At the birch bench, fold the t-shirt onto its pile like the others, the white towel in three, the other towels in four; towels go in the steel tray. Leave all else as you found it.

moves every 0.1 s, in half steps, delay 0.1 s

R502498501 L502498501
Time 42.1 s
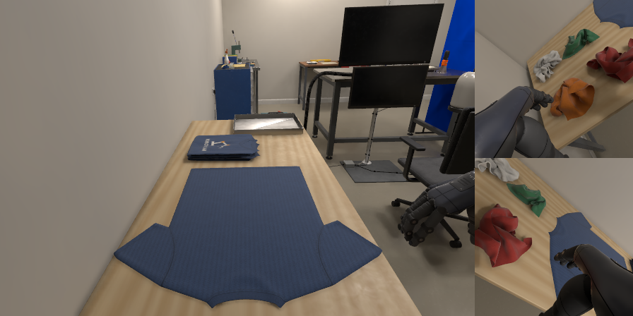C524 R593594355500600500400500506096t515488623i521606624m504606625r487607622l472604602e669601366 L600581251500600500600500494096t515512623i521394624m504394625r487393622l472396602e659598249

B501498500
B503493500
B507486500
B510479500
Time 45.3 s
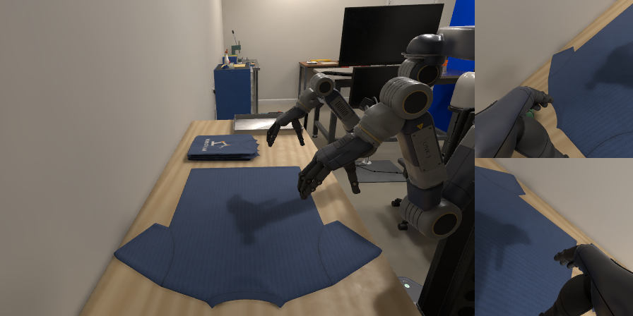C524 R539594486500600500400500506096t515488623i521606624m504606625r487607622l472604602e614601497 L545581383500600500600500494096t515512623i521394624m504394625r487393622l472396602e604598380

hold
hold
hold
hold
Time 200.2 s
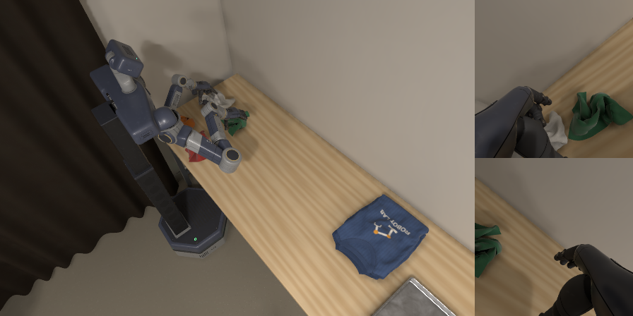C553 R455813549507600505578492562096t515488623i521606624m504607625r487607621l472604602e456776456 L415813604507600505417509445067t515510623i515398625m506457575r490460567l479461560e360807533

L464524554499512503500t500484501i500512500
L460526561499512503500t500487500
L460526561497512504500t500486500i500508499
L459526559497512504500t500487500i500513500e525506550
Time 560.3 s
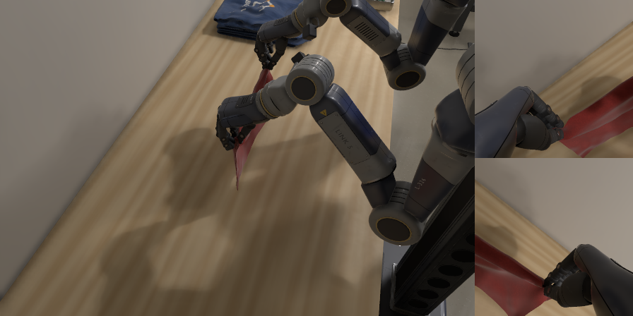C549 R513644453487599504406487530000t515538626i522550626m504550625r487547622l472549609e602648451 L492644388487599504594514470000t514463626i522451625m504450625r488453622l472451609e569649342

hold
hold
hold
hold
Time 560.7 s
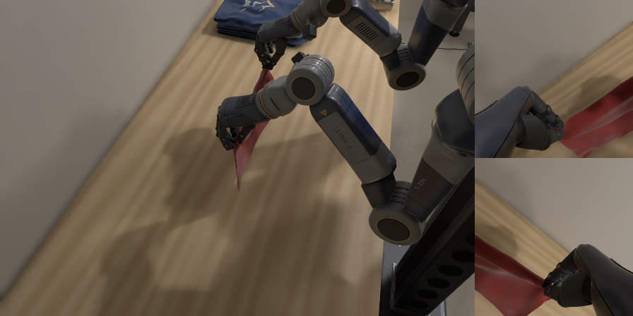C549 R513644453487599504406487530000t515538626i522550626m504550625r487547622l472549609e602648451 L492644388487599504594514470000t514463626i522451625m504450625r488453622l472451609e569649342

hold
hold
hold
hold
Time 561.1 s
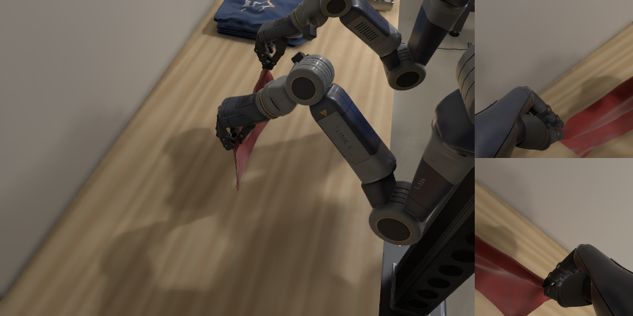C549 R513644453487599504406487530000t515538626i522550626m504550625r487547622l472549609e602648451 L492644388487599504594514470000t514463626i522451625m504450625r488453622l472451609e569649342

hold
hold
hold
hold
R533500490 L533500490
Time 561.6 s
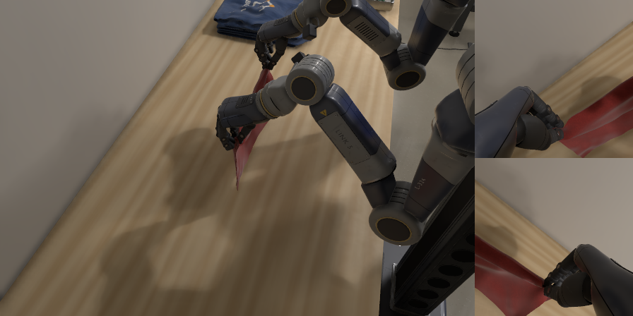C549 R513644453487599504406487530000t515538626i522550626m504550625r487547622l472549609e602648451 L492644388487599504594514470000t514463626i522451625m504450625r488453622l472451609e569649342

R567502481 L565502479
R579502477 L577502475
R577504477 L575502474
R569508480 L567508477
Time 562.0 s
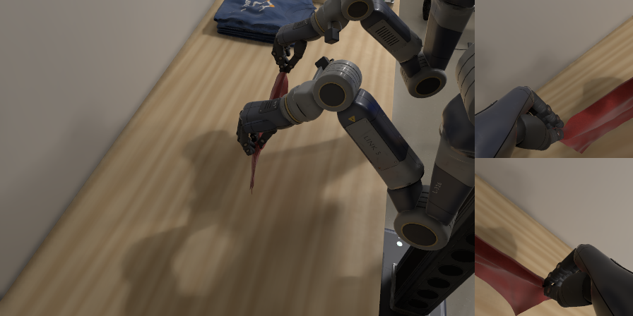C549 R528644448487599504406486531000t515539626i522550626m504550625r487547622l472549609e617649442 L507644383487599504594514470000t514463626i522451625m504450625r488453622l472451609e585649339

R561512481500500498500 L561512481498502498500
R554514482498500496500 L554514482498502496500
R550516484498500496500 L550516484498500496500
R540520486498500496500 L540520484498500496500
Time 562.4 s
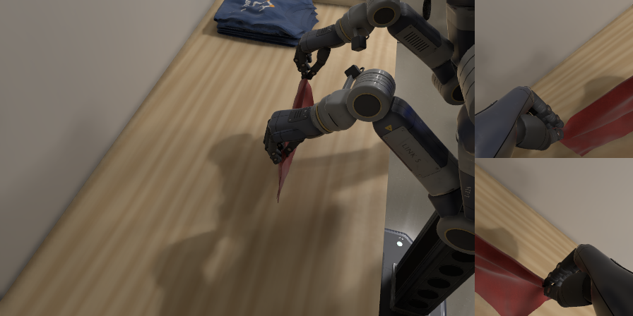C549 R540648444489599503406488531000t515539626i522550626m504550625r487547622l472549609e633646433 L519647380489599504594512469000t514463626i522451625m504450625r488453622l472451609e602646335

R527522491499500494500 L527522489499500494500
R506524499499500492500 L506524499497500492500
R485526506497500492500 L485526506497500492500
R466526512497500490500 L466526512497500490500
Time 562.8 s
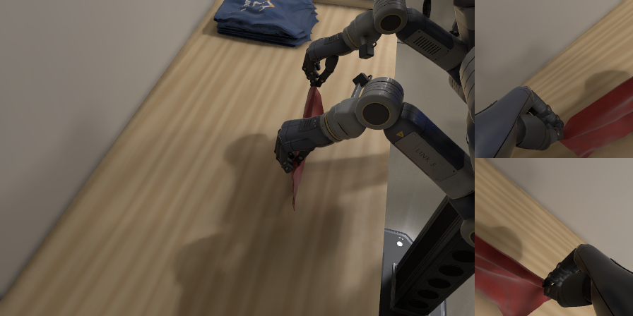C549 R542653444494600502405494531000t515539626i522550626m504550625r487547622l472549609e635645431 L522653379494600502595506469000t514463626i522451625m504450625r488453622l472451609e604645335

R456524515495500487500 L456526515495500487500
R450524516495500487500 L450524516495500487500
R448524518495500487500 L448524516495500487500
R448526518495500487500i498491497 L448526516495500487500
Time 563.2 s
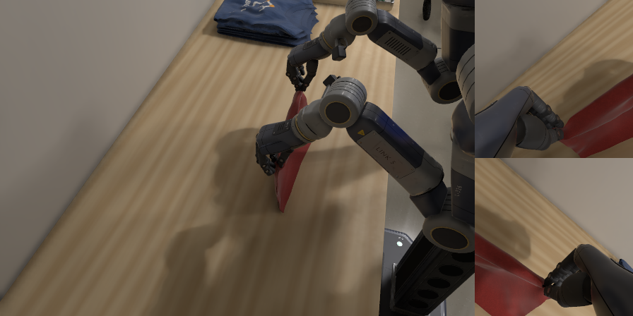C549 R532659447504600499405504531000t515539626i522550626m504550625r487547622l472549609e620649440 L511659383504600499595496469000t514463626i522451625m504450625r488453622l472451609e588649338

R448530518495500487500 L448528516495500487500
R450532516496500485500 L448532516495500487500
R450534516496500485500 L448534516496500485500
R450534518495500487500 L450534518496500485500
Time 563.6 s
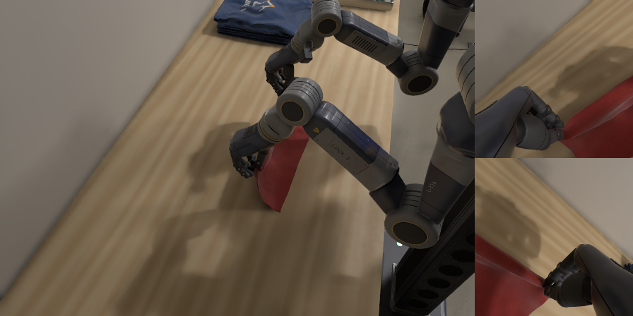C549 R520666451515599495406516530000t515539625i521551626m504550625r487547622l472549609e605649449 L499666386515599495594484470000t514463626i522451625m504450625r488453622l472451609e572649341

R452536519495500487500e447486538 L452536517495500487500
R452536517495500487500 L454536517495500489500
R454536517497500490500 L454536517497500490500
R456536515497500490500 L456536515497500488500
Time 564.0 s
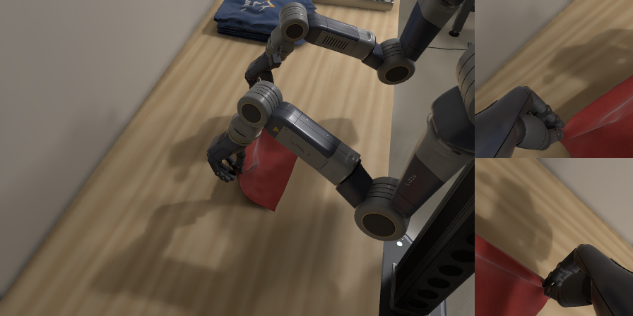C549 R510674454525596492408527530000t515539625i521551626m504550625r487547622l472549609e594645456 L489674390525596492592474471000t514463626i522451625m504450625r488453622l472451609e559646344

R458536513495500489500 L458536513495500487500
R460534512495500489500 L460534514497502490500
R464532512497500490500 L464532512497502492500
R469528511497500492500 L469530511497500492500e457480509
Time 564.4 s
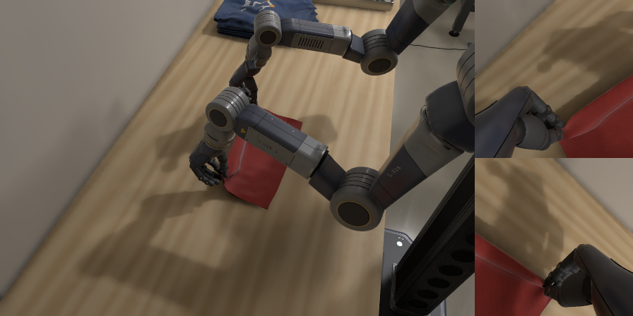C549 R501682457535593489411536529000t515539625i521551626m504550625r487547622l472549609e583641460 L480682392534593489589464471000t514463626i522451625m504450625r488453622l472451609e548642347

R471526509499500494500 L473526511497500492500
R473526507499500494500 L473524509499500494500
R477524509499500494500 L477524507499500494500
R487514505 L485514504
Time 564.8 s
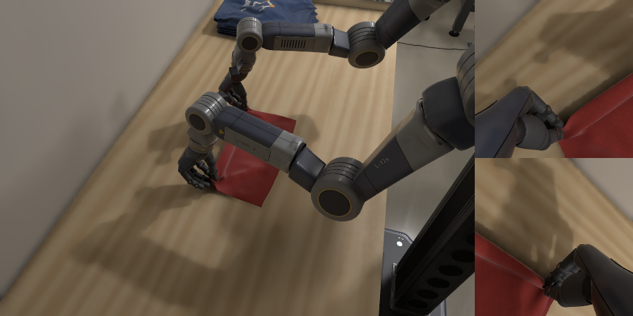C549 R495688459540591487414542528000t515539625i521551626m504550625r487547622l472549609e575636461 L474688395540591487586458472000t514463626i522451625m504450625r488453622l472451609e540638349

R496502502500500500500
R502498500
hold
hold
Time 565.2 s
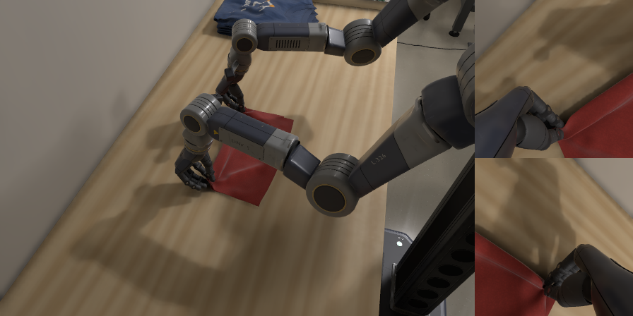C549 R494688459540591487414542528000t515539625i521551626m504550625r487547622l472549609e574636461 L473688395540591487586458472000t514463626i522451625m504450625r488453622l472451609e540637350

hold
hold
R500498500 L500498500
R498496502t501511496i499494498m500499499r500502500l500502500 L498498500t502487496i499505498m500501499r500498500l500498500
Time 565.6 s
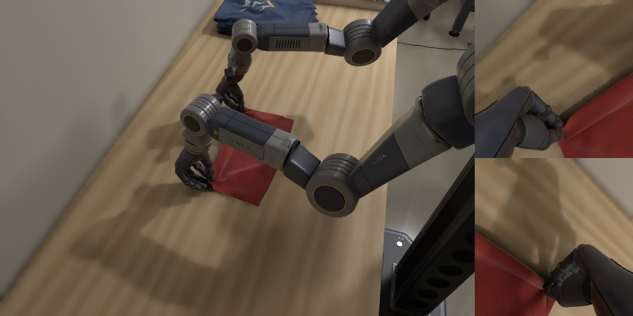C549 R494688459540591487414542528000t515539625i521551626m504550625r487547622l472549609e574636461 L473688395540591487586458472000t514463626i522451625m504450625r488453622l472451609e540637350

R496496502498500500500t501502498i500502500m500505500r500507500l499508501 L496496500t501496498i500494501m500494500r500493500l499492500
Rt500493499i500505499m500511500r500511500l500514500 L496496500t501505499i499488501m500489500r500489500l500487500
R500498500t500491499i500513500m500512500r500513500 Lt501507499i500486501m500489500r500485501l500487500
Rt500491500i500511499r500510500l501506499 Lt501508499i500487499m500491500r500490500l501492500
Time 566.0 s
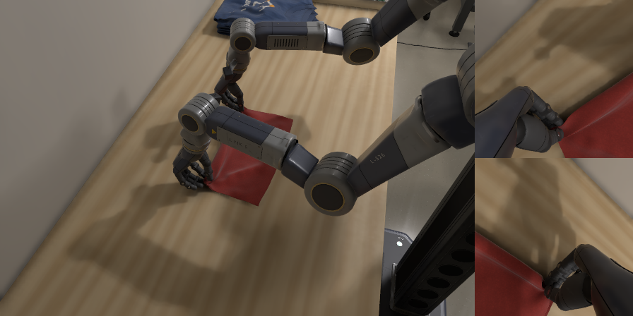C549 R493688460540590487414543528008t515534624i521555625m504560625r487557622l472561610e573635462 L472688395540591487586458472009t515466625i521442626m504441625r488443622l472439609e539637350

Rt500495500i500509500r500506500l501505500 Lt500504500i500494499r500494500l501495500
R502498498t500499500r500503500 Li500499499m500498500
Lr500499500
hold
hold
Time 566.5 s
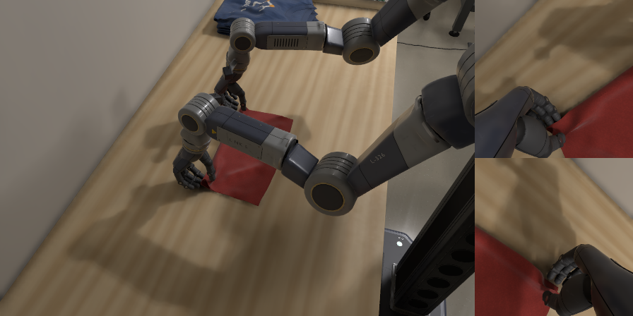C549 R493688460540590487414543528018t515530624i521564625m504564625r487564622l473566609e573635462 L472688395540591487586458472019t515470625i521436625m504436625r488437622l473435609e539637350

R496490502503500506500t500496500i500504500m500504500r500504500l500504500 L494490503499500506500t500504500i500496500m500496500r500496500l500496500
R489480505505498511500 L489482505503500510500
R494474503506498515500 L494474503504500515500
R502472502508500521500 L500472496506498519500
